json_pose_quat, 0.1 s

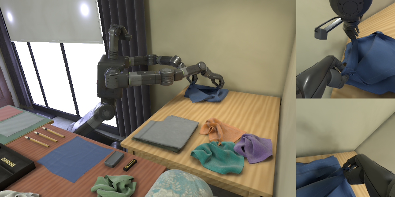R 805 -48 854, 24 -1 -97, 97 -3 24, 0, tips 16 54 118, 24 62 126, 3 56 123, -13 54 122, -27 55 109. L 647 81 856, 12 -1 -99, -99 10 -12, 1, tips 12 -44 121, 16 -60 125, 5 -61 125, -13 -56 122, -27 -57 109. Base. Camera 186 -1423 1413, 6 92 -40, 99 -10 -7
{"right": {"position": [0.805, -0.048, 0.854], "rotation": [0.087, 0.714, 0.690, 0.085], "gripper": 0.000, "thumb": [0.016, 0.054, 0.118], "index": [0.024, 0.062, 0.126], "middle": [0.003, 0.056, 0.123], "ring": [-0.013, 0.054, 0.122], "little": [-0.027, 0.055, 0.109]}, "left": {"position": [0.647, 0.081, 0.856], "rotation": [0.040, -0.670, 0.740, -0.045], "gripper": 0.001, "thumb": [0.012, -0.044, 0.121], "index": [0.016, -0.060, 0.125], "middle": [0.005, -0.061, 0.125], "ring": [-0.013, -0.056, 0.122], "little": [-0.027, -0.057, 0.109]}, "base": [0.000, 0.000, 0.000]}

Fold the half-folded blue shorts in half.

{"right": {"position": [0.814, -0.038, 0.828], "rotation": [0.091, 0.704, 0.698, 0.091], "thumb": [0.021, 0.078, 0.102], "index": [0.019, 0.035, 0.115], "middle": [0.005, 0.049, 0.121], "little": [-0.027, 0.056, 0.110]}, "left": {"position": [0.655, 0.092, 0.828], "rotation": [0.039, -0.679, 0.732, -0.040], "gripper": 0.000, "thumb": [0.021, -0.078, 0.101], "index": [0.020, -0.037, 0.115], "middle": [0.005, -0.049, 0.120], "ring": [-0.013, -0.055, 0.122]}}
